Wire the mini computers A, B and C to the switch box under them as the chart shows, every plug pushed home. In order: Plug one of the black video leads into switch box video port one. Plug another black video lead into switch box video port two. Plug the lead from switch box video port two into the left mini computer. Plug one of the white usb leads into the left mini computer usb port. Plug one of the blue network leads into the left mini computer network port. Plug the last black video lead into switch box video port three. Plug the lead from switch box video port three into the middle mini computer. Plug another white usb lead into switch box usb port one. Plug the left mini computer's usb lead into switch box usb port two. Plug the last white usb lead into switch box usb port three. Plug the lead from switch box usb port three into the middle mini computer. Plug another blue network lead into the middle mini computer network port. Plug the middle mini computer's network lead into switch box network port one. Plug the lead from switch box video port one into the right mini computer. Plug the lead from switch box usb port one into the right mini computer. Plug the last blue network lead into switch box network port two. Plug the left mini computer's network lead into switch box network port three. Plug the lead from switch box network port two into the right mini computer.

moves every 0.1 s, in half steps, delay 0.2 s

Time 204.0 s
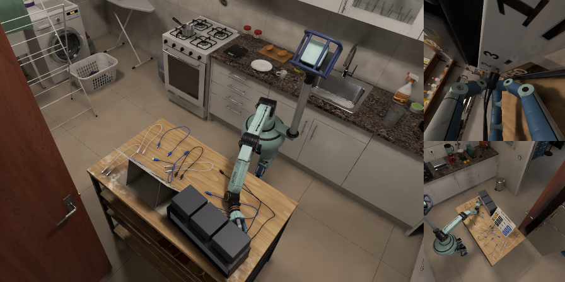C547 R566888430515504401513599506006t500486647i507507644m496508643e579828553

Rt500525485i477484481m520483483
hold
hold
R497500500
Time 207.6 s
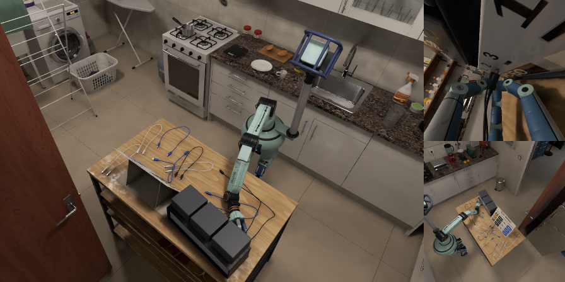C547 R565888430516504401514599506005t500486647i506506644m496507643e579829553

Rt500520489i483487487m514487489
R496500498t500518490i484488488m512488490
R493500495
R495500494t500519490
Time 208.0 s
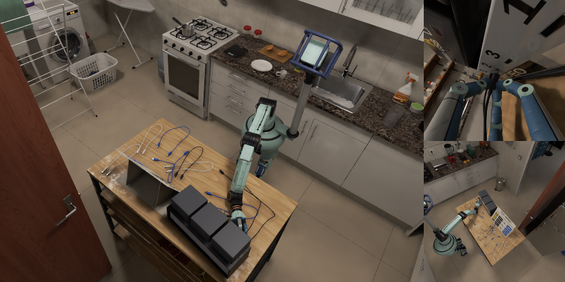C547 R565888431508504400511599504005t500486647i507506644m496507643e581826553

R494500492t500521489i482487486m515486488
R494500492t500523487i479485483m517485485
Rt500525485i477484480m520483483
hold
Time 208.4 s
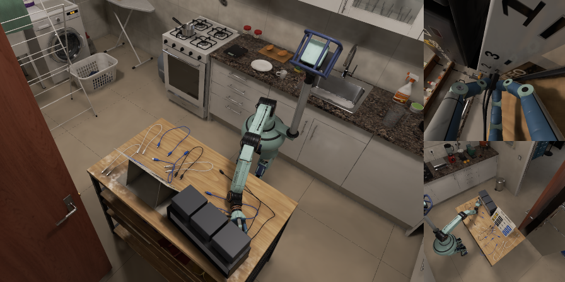C547 R565888430508504400511599505005t500486647i506506644m496507643e581827553

hold
R504498502
R510498510
R512500508t500523487i479486483m517485486
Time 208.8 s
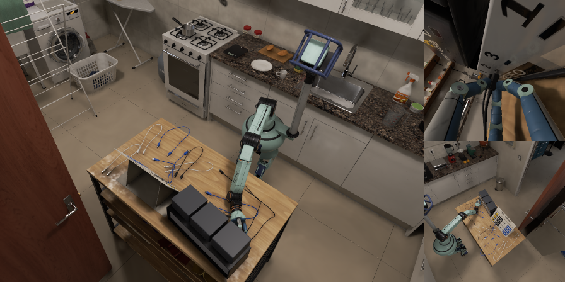C547 R565888430508504400511599504005t500486647i506506644m496507643e581827553

Rt500519490i484489488m512488490
hold
hold
R498498501500502503500
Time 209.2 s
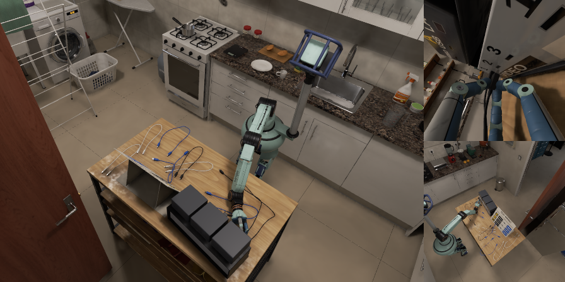C547 R566888432508504400511599505005t500486647i507506644m496507643e582824553

R497498503501504504500
R497498500
R495500497
R492502494
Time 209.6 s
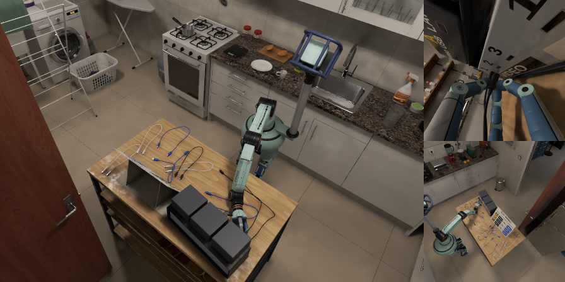C547 R566888432506504400509599505005t500485647i507506644m496507643e582823553

R492500494
R495500494
R495500494
Rt500520489i483488487m514487489
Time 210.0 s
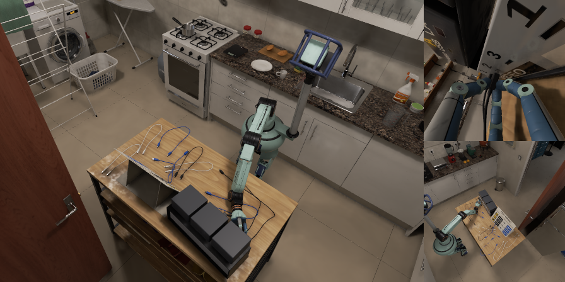C547 R565888431506504400509599505005t500485647i507506644m496507643e582825553

Rt500522487i480486484m516486486
Rt500525486i478485482m519484484
Rt500525484i477484480m520484482
hold
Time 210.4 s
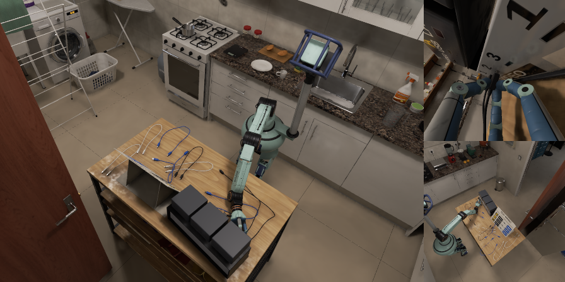C547 R565888431506504400509599505005t500486647i507506644m496507643e582825553

R493502495t500525485
R492502494
R490502490
R487502487
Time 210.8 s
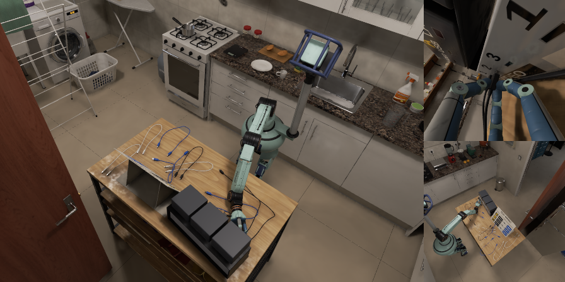C547 R564888430506504400509599505005t500486646i506506644m496507643e581826553

R487500487
R486500486
Rm520483483
hold
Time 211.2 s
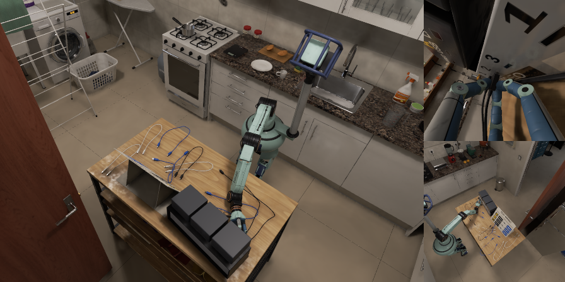C547 R564888430507504400509599504005t500486646i506506644m496507643e581827553

hold
R493500495t500519490i482487487m516487488
R495500497t500507497i494495496m506495496
R496500498t500499500i501500500m499500500
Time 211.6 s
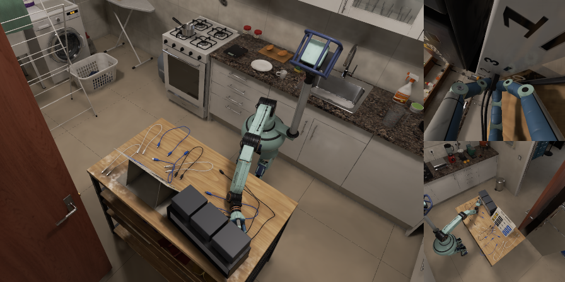C547 R563888429507504400509599505005t500486646i506507644m496508643e581828553

R497500500t500497500i503501500m498501500
R500500500t500496500i504502500m496502500
R501498502t500484499i515507501m483507502
R504498507t500484499i516507501m478508502
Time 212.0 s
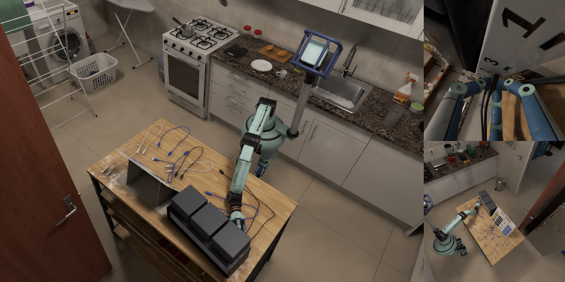C547 R563888429506504400509599505010t500484647i508508645m494509643e581827553

R505500512t500491499i513506501m484505502
R503496523t500498500i507503501
R502494537501500502500m498500501
R500492538505498509500
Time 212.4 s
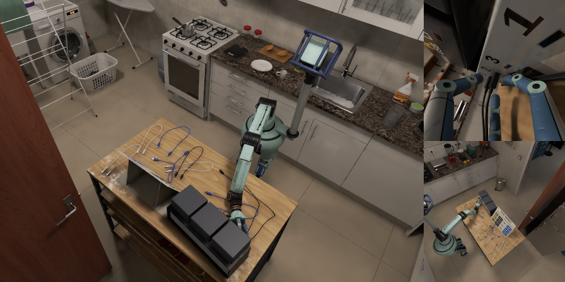C547 R564888431506504400509599505043t500468646i523514646m476516645e581825553

R499494534508496519500i501500500
R499494534512494527500
R499492534515492531500
R498490533517494533500
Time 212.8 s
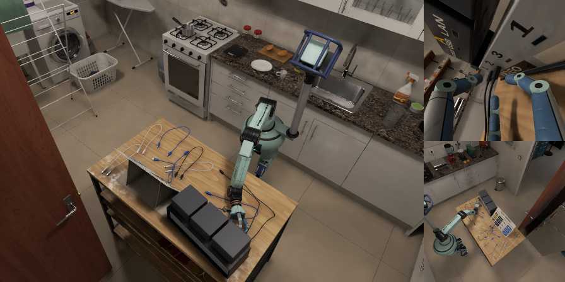C547 R564887438507508401502600508046t500469646i526516646m474516646e580816554

R497490528515494531500
R499488524515492531500
R500488518515492531500
R500488513517494533500
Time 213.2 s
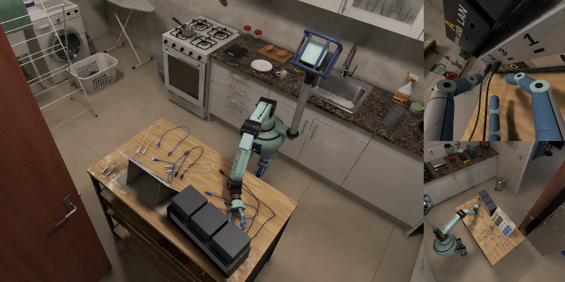C547 R564885446508521402478596518046t500469646i526515646m474516646e579804558

R500486510517494533500
R501484507515494531500
R501486504515494531500
R501484502517494533500
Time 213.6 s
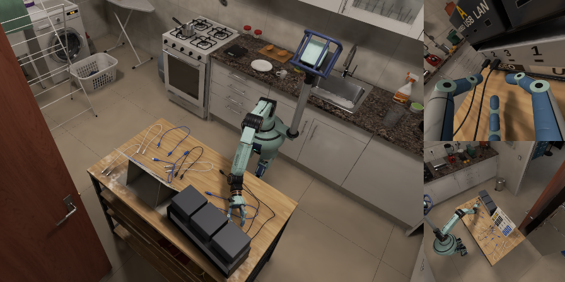C547 R564883449507534406454585527046t500469646i526515646m474516646e580795561

R502482499517494533500
R505482496515494531500
R503484495515494531500
R502482493514494533500
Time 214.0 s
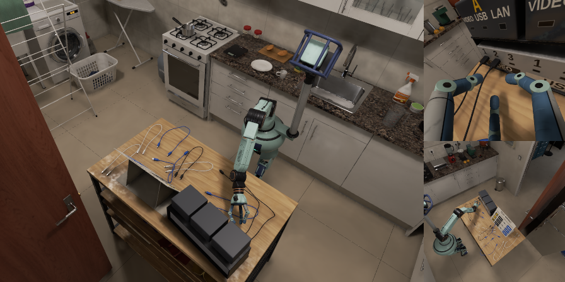C547 R564879450502545411434567533046t500469646i526515646m474516646e583788563

R505482491514494533500
R505482491515494531500
R504482489515494531500
R504484489513496528500
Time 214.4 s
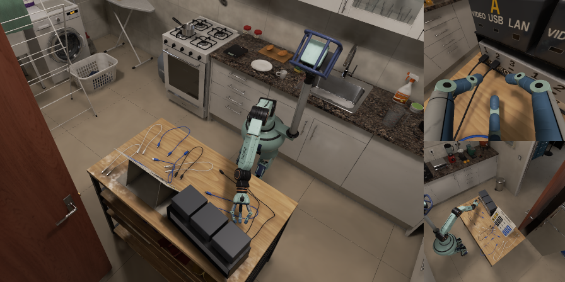C547 R564876449494554416418546535046t500469646i526515646m474516646e587784563

R504488492511498522500
R505492496506498513500
hold
R497500500501500502500
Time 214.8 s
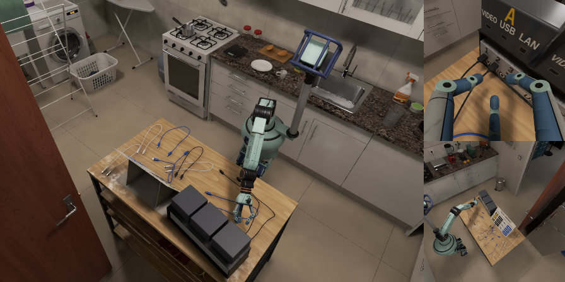C547 R565873447486560421410524535046t500469646i526515646m474516646e591782563

hold
hold
R499488514502504496500
R495476532505510491500
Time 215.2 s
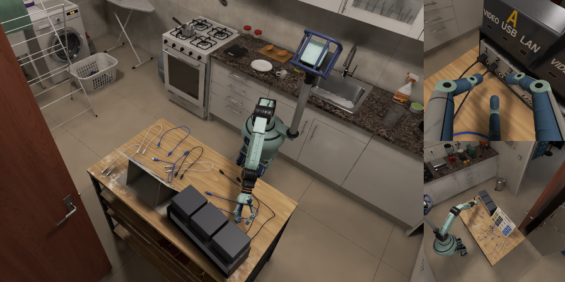C547 R565873447485561422409522535046t500469646i526515646m474516646e592782563

R494478546510516484500
R492488553515524480500
R491494552516526479500
R492498550516528479500
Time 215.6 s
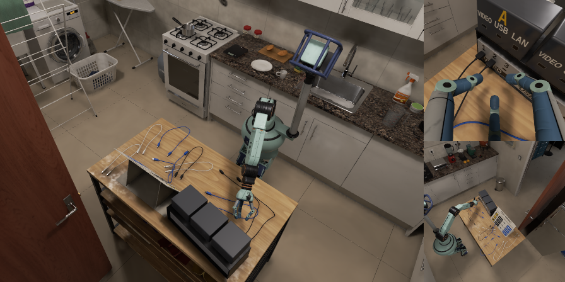C547 R564869453483565425413526542046t500469646i526515646m474516646e592776567

R493500552516528479500
R493500552516528482500
R492502548515530483500
R492504548515532483500
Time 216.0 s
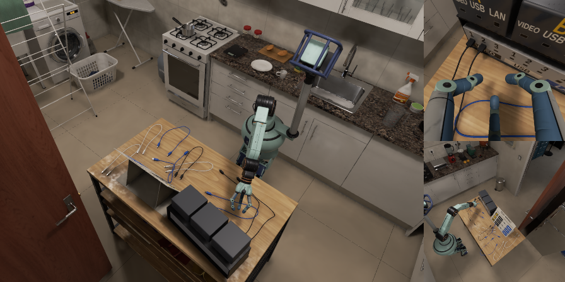C547 R562869465480575438429533562046t500469646i526515646m474516646e593770572

R494504546516532485500
R492504548514532486500
R492506548514532489500
R492506548514534489500
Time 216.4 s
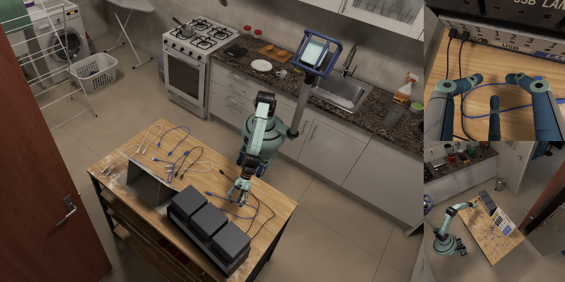C547 R561869475477583449447533578046t500469646i526515646m474516646e594766575

R493506545514534489500
R493506545514534491500
R494508546513536494500
R494508546515536496500
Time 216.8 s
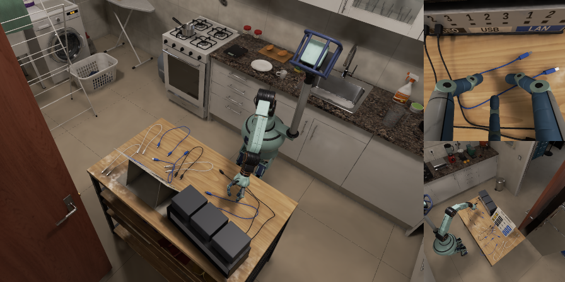C547 R559871487474590466474527593046t500469646i526515646m474516646e594764577

R493508545515534496500
R493510545513536497500
R493510545513536500500
R493510545514536501500
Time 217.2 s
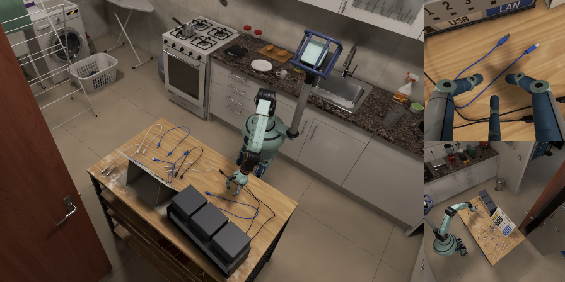C547 R557872497470594482500518598046t500469646i526515646m474516646e594764577

R493510545514534504500
R493512545515534506500
R494514543514534507500
R494514543514536507500
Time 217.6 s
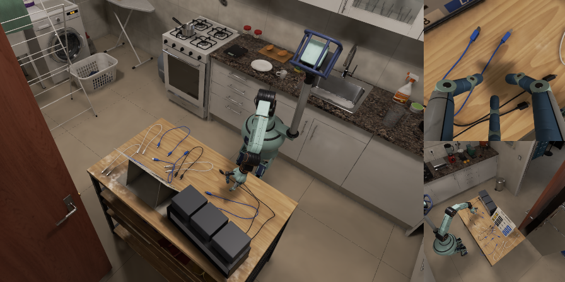C547 R555874508466594500526510596046t500469646i526515646m474516646e594764577

R494512543513534510500
R494514543514532511500
R493516545514532511500
R491516543514532514500
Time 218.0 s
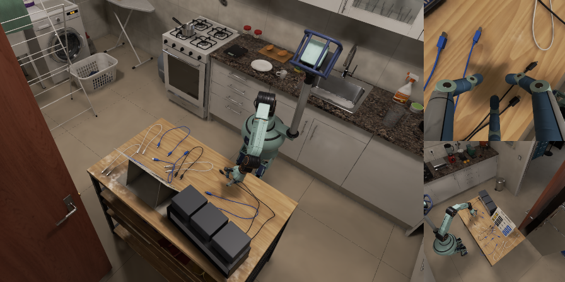C547 R554877518463591518550503586046t500469646i526515646m474516646e594767574

R493520545515532516500
R494522543515530516500
R494522543515526516500
R493524542514524514500
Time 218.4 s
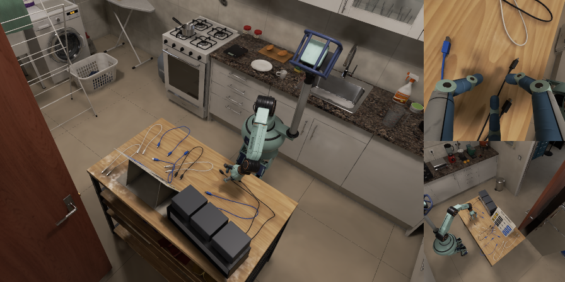C547 R552880528460584537569501572046t500469646i526515646m474516646e593772570

R494528533513516510500
R495528522509508505500
R499518511505504503500
hold
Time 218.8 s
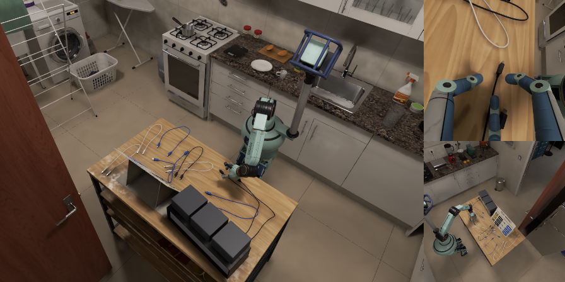C547 R551885537460575552580502560046t500469646i526515646m474516646e592778566

hold
hold
R486508524500512497500t500504500i496498500m504497500
R474516550500524497500
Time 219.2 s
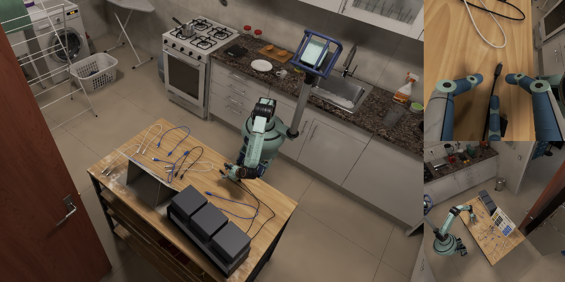C547 R551887539459573554581502558046t500469646i526515646m474516646e591780565

R474522550500522497500t500504500i496498500
R484524534500516497500t500504500i496498500m504498500
R493528516500508500500t500504500i497498500
R498530504t500505498i493495497m507496497
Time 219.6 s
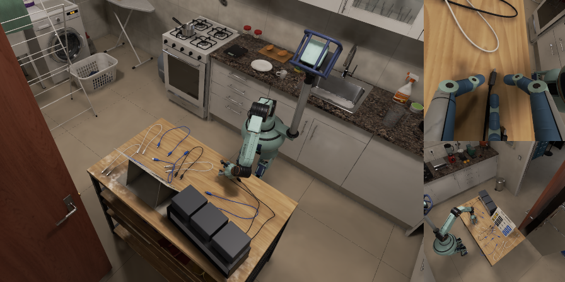C547 R547889546466574559587501549039t500472646i523514646m477513646e586780566

R500520503500500500500t500502500i499499500m501499500
R498508501t500505498i493496497m504496498
Rt500511496i487493494m509493496
Rt500498501i503502501m493501503
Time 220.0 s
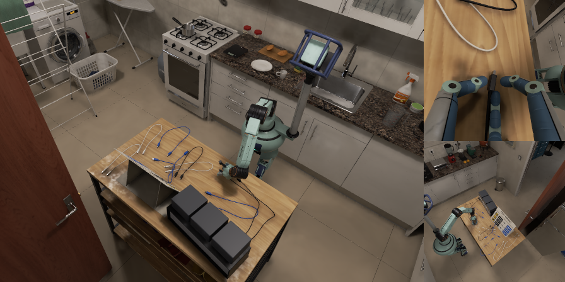C547 R546895549470574560589500545024t500478645i518510645m486510644e584783565

Ri507504504m489504505
Rt500493503i510505504m486505505
Rt500498501i504502502m485505505
Rt500504500i496498500m496500503
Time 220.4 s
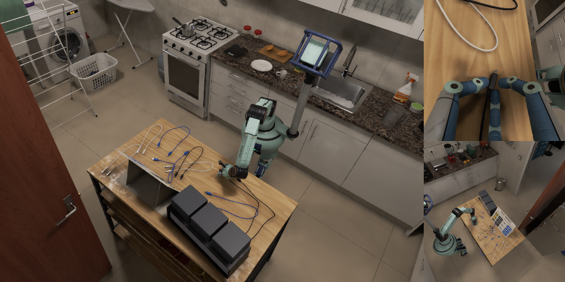C547 R546895549470574560589500545020t500479646i516510645m488508644e584783565

R502508499t500505500i496498500m498499503
R502510499t500505500i495497500m499499502
R501512502t500505500i496497500m499498502
R498512504t500505500i496497500m499498502
